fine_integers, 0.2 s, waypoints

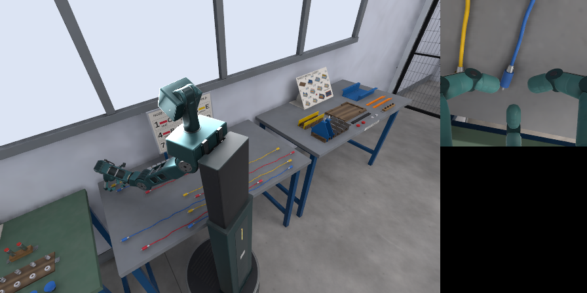R 642 141 42, -3 -1 -100, -83 56 2, 37, tips 0 -27 136, 23 14 136, -23 14 136. Base. Camera -474 480 1030, 49 -62 -62, -82 -57 -8
64210,14094,4166,14567,-27484,-105,3749,0,-2699,13639,2345,1354,13610,-2344,1353,13610,0,0,0

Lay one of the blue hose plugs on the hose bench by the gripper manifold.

64796,14547,3755,15415,-27330,-34,3757,0,-2694,13639,2344,1380,13606,-2344,1380,13606,-15,0,-1
